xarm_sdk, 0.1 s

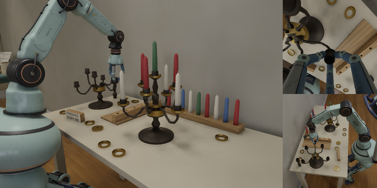R 475 -70 917, -2 8 -100, -14 -99 -8, 23, tips 0 -20 146, 16 10 146, -16 10 146. Base. Camera -556 -895 1172, 82 51 -26, 52 -85 -3
arm.set_servo_cartesian([475.3, -69.8, 916.7, -175.6, 1.5, -7.9])
arm.set_gripper_position(137)
arm.move_thumb(0.0, -20.0, 146.0)
arm.move_index(16.1, 10.4, 145.7)
arm.move_middle(-16.3, 9.9, 146.2)
base.move(0.0, 0.0, 0.0)

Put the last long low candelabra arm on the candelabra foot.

arm.set_servo_cartesian([476.6, -67.8, 912.2, -175.5, 1.5, -7.9])
arm.set_gripper_position(47)
arm.move_thumb(1.0, -6.5, 139.3)
arm.move_index(0.1, 3.4, 138.7)
arm.move_middle(1.6, -0.1, 136.2)
base.move(-0.2, -0.1, 0.0)
